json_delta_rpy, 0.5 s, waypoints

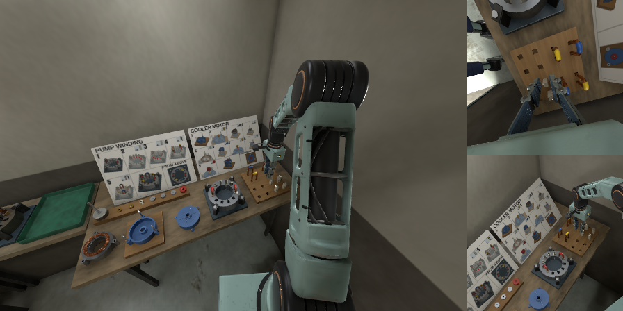R 531 -74 96, -1 1 -100, 96 27 -1, 24. Base. Camera 4 130 696, 74 -4 -67, -5 -100 0

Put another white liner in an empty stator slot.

{"arm": {"position": {"x": 1.7, "y": -29.0, "z": -14.7}, "rotation": {"roll": -0.5, "pitch": -0.4, "yaw": 3.0}}, "base": {"forward": -0.1, "left": -0.1, "turn_left": 0.0}}
